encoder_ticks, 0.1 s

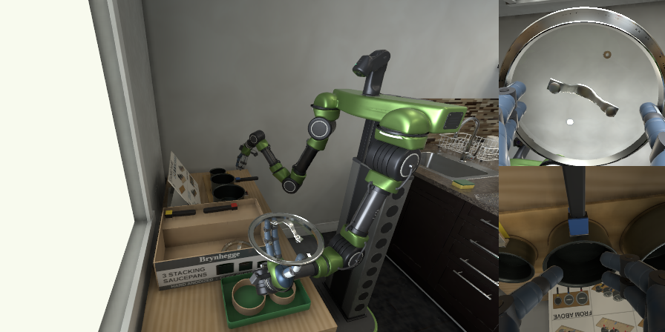R joints 45 13 128 -10 -97 -132, 444 -535 175, 43 6 -90, -5 100 5, 40, tips 0 -29 145, 12 28 146, -12 28 147. L joints 10 12 86 -140 -85 85, 520 368 366, 0 0 100, -17 99 0, 122, tips 0 72 147, 12 -67 149, -12 -68 149. Torso joints 557. Base. Camera 730 784 768, -24 -88 -40, -97 25 3
2555,2190,3500,1938,947,543,40,0,-29,145,12,28,146,-12,28,147,2159,2179,3022,459,1086,3018,122,0,72,147,12,-67,149,-12,-68,149,557,0,0,2048

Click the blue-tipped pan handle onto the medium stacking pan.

2567,2181,3518,1965,964,558,39,0,-29,145,12,27,146,-12,28,147,2161,2168,3037,459,1089,3017,126,0,98,131,12,-90,138,-12,-90,138,557,0,0,2048
